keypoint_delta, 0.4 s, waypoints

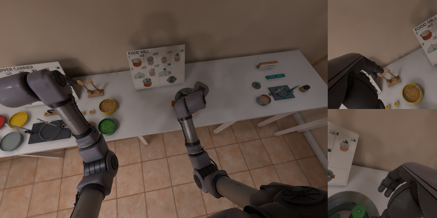R 175 650 388, 2 97 23, 48 -21 85, 47, tips 15 16 125, 23 78 125, 5 77 125, -11 40 66, -27 38 59. L -374 468 273, 0 100 0, 35 0 -94, 96, tips 15 12 123, 26 -105 124, 5 -106 125, -16 -106 122, -40 -102 103. Base. Camera 930, 0 92 40, 100 0 0

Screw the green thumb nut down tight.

R508481469508500515472487525t500500500i500500500m500499500r500500500l500500500 L500500500500499500500499500
